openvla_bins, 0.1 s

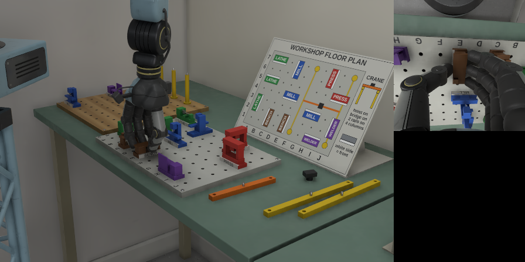R -128 26 1370, -5 92 40, -60 -35 72, 22, tips 0 -23 176, 30 22 178, 0 22 178, -30 22 178. Camera 539, 0 -94 -35

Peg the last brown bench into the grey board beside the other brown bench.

128 128 128 128 128 128 40 128 127 128 128 129 128 128 129 127 128 129 128
